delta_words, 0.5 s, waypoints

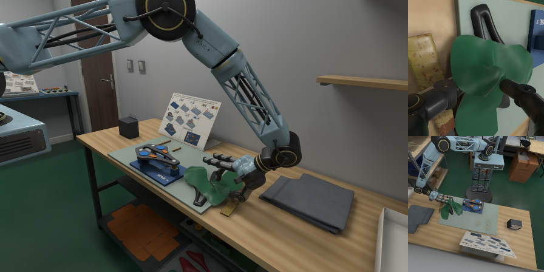R 101 453 657, -52 76 38, -53 -64 56, 44, tips 0 -25 176, 30 124 158, 0 42 178, -30 125 157. Base. Camera 514, 1 36 93, 100 -4 0

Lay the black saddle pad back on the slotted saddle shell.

R right 29 up 5 near 6 tipnear 1 cw 1 tipright 2 open 1t500500500i500501499m500500500r500499501 B500500500
